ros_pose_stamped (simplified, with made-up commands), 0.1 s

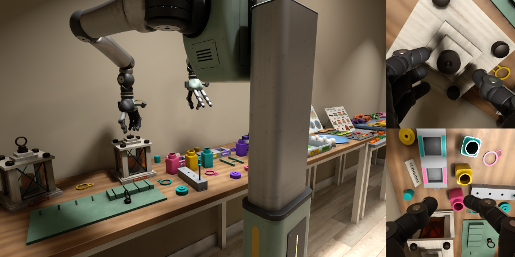R 478 -203 330, -1 0 -100, -100 7 1, 29, tips 0 -24 145, 23 102 129, 0 23 146, -23 101 131. L 591 123 239, 0 0 -100, -48 88 0, 51, tips 0 34 145, 23 -31 146, 0 -35 147, -23 -32 146. Base. Camera -397 569 426, 74 -64 -18, -66 -75 -2
right_pose: {position: {x: 0.4779, y: -0.2030, z: 0.3297}, orientation: {x: 0.683, y: -0.730, z: -0.003, w: 0.002}}
right_gripper: {position: 0.0294}
right_thumb: {thumb_x: 0.0000, thumb_y: -0.0245, thumb_z: 0.1449}
right_index: {index_x: 0.0230, index_y: 0.1025, index_z: 0.1293}
right_middle: {middle_x: 0.0000, middle_y: 0.0226, middle_z: 0.1464}
right_ring: {ring_x: -0.0230, ring_y: 0.1007, ring_z: 0.1309}
left_pose: {position: {x: 0.5910, y: 0.1229, z: 0.2390}, orientation: {x: -0.249, y: 0.968, z: 0.000, w: 0.001}}
left_gripper: {position: 0.0513}
left_thumb: {thumb_x: 0.0000, thumb_y: 0.0343, thumb_z: 0.1448}
left_index: {index_x: 0.0230, index_y: -0.0314, index_z: 0.1462}
left_middle: {middle_x: 0.0000, middle_y: -0.0347, middle_z: 0.1466}
left_ring: {ring_x: -0.0230, ring_y: -0.0316, ring_z: 0.1465}
base: {forward: 0.0000, left: 0.0000, turn_left: 0.000}

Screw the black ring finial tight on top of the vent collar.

right_pose: {position: {x: 0.4779, y: -0.2032, z: 0.3296}, orientation: {x: 0.683, y: -0.730, z: -0.003, w: 0.002}}
right_gripper: {position: 0.0298}
right_thumb: {thumb_x: 0.0000, thumb_y: -0.0250, thumb_z: 0.1448}
right_index: {index_x: 0.0230, index_y: 0.1017, index_z: 0.1297}
right_middle: {middle_x: 0.0000, middle_y: 0.0224, middle_z: 0.1464}
right_ring: {ring_x: -0.0230, ring_y: 0.1035, ring_z: 0.1283}
left_pose: {position: {x: 0.5909, y: 0.1228, z: 0.2532}, orientation: {x: -0.249, y: 0.968, z: 0.001, w: 0.001}}
left_gripper: {position: 0.0483}
left_thumb: {thumb_x: 0.0000, thumb_y: 0.0338, thumb_z: 0.1447}
left_index: {index_x: 0.0230, index_y: -0.0318, index_z: 0.1463}
left_middle: {middle_x: 0.0000, middle_y: -0.0322, middle_z: 0.1465}
left_ring: {ring_x: -0.0230, ring_y: -0.0315, ring_z: 0.1461}
base: {forward: -0.0001, left: -0.0001, turn_left: 0.000}
